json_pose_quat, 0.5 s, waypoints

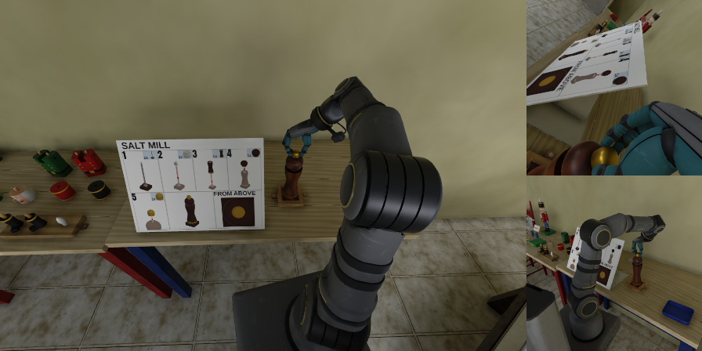R 461 -67 1020, 1 -1 -100, 49 87 -1, 18, tips 13 23 105, 20 53 105, 5 55 105. Base. Camera 17 140 1446, 65 -16 -74, -23 -97 0
{"arm": {"position": [0.461, -0.067, 1.020], "rotation": [0.005, 0.252, 0.968, -0.004], "gripper": 0.018, "thumb": [0.013, 0.023, 0.105], "index": [0.020, 0.053, 0.105], "middle": [0.005, 0.055, 0.105]}, "base": [0.000, 0.000, 0.000]}

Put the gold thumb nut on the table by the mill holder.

{"arm": {"position": [0.461, -0.066, 1.025], "rotation": [0.002, 0.155, 0.988, 0.001], "gripper": 0.003, "thumb": [0.012, 0.033, 0.102], "index": [0.019, 0.049, 0.104], "middle": [0.005, 0.050, 0.104]}}
